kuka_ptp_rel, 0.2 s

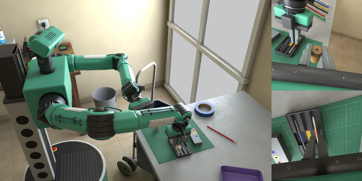R joints -51 131 37 83 124 -72 -77, 640 -428 32, 0 10 -99, -100 -7 0, 7. L joints 88 -4 -84 90 -129 35 40, 527 -350 126, 29 -88 -37, -95 -31 -1, 24. Torso joints 421. Camera 292 -1234 960, 15 80 -58, 98 -20 -2

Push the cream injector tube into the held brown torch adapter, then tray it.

R: PTP_REL {A1 -0.09, A2 0.00, A3 -0.01, A4 0.01, A5 -0.03, A6 0.11, A7 0.01}
R: GRIP(8.7)
L: PTP_REL {A1 -0.18, A2 0.00, A3 0.09, A4 0.03, A5 -0.11, A6 0.08, A7 -0.10}
L: GRIP(0.0)
